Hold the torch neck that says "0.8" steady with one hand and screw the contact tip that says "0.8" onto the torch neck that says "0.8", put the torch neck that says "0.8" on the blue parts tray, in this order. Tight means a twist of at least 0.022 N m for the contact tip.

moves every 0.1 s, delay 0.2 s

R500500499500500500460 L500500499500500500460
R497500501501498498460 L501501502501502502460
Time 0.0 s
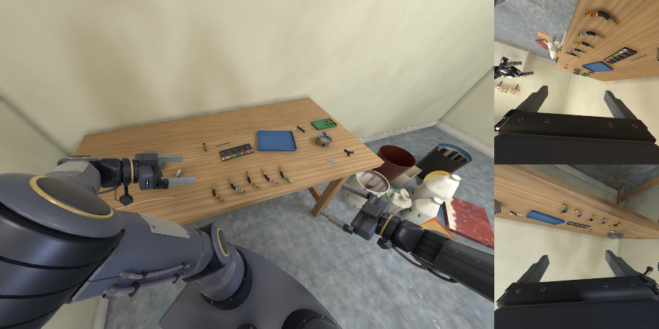C548 R568617317440532574429521433110e586536230 L454598332577546545444514581110e458533258

R493501503502495495460 L503504507502505505460
R488503506503492491500 L506508513503508508500
R484504508505490488500 L508510518504511511500
R482505509506489486500 L508511520505513513460
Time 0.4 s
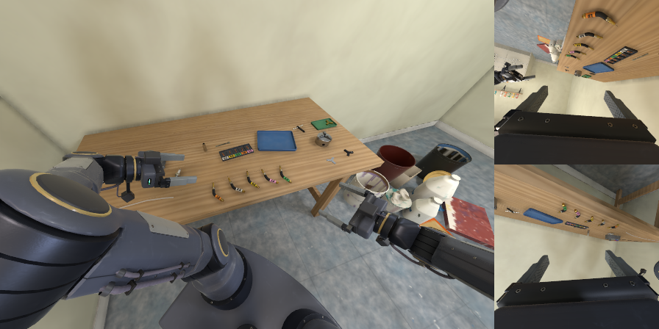C548 R567618318439533572432524431110e586536231 L455599334576548543446511584110e458533259

R483505508505489486500 L508512520505513513460
R483505508505489487500 L508512520505512513463
R483505508505489487460 L508512519505513513500
R483504509505488486460 L508511520506513513500
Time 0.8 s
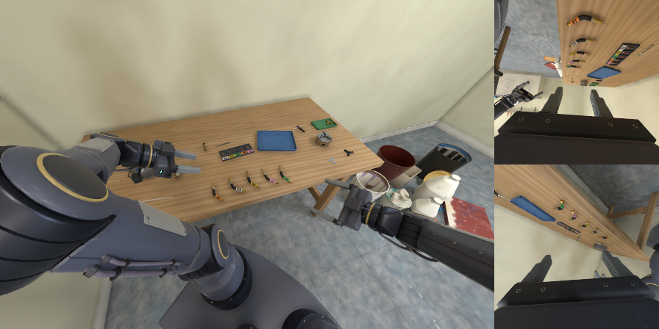C548 R560620322435540565449541424100e584536235 L458603342574559533461497592053e453533265

R483504509505488486465 L508511520506513513500
R484505508506489487500 L508511520505512513500
R484505508506489487500 L507511519505512513500
R484505508505489486500 L507511519505512513500
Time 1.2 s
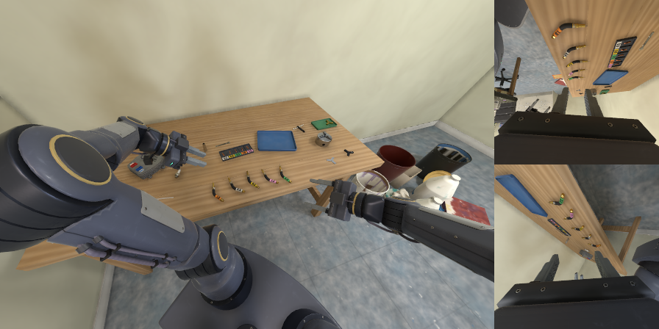C548 R552622326434550556476556421062e582536239 L462610352566572523485483597030e450533272

R483504508505489486500 L507511520505513513500
R484504508505489487500 L507510520505513513500
R484505508505489487500 L507510521506512513500
R485505508505489486500 L507510520506512512500
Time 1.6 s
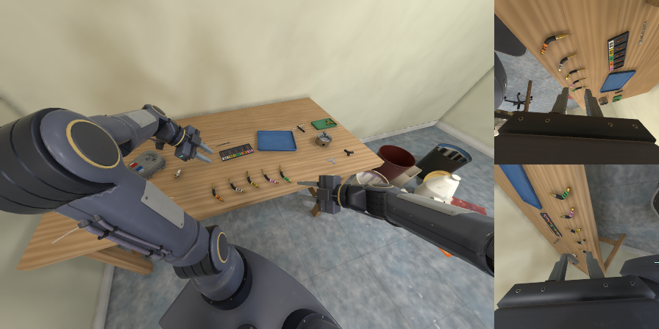C548 R545625330436559549502565424036e579537244 L466615361554582517508475597030e448533280

R485504509506489486500 L507510520505513513500
R484504509506488487500 L507510521505513513500
R485505508505489487500 L506510521505512513500
R485505508505489486500 L507510520505513513500
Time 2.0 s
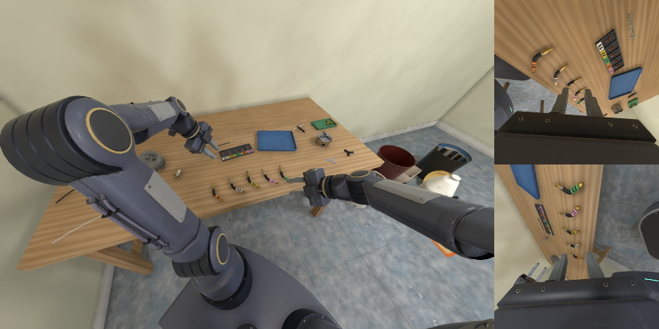C548 R538627334441568544528568432036e574537248 L469619370541590514531472591030e447534289

R484504508505489486500 L507510521506513513500
R485504509505489486500 L507510521506513513500
R486504509505489487500e478501510 L507509521505512513500
R485504509506488487500 L507509521505512513500
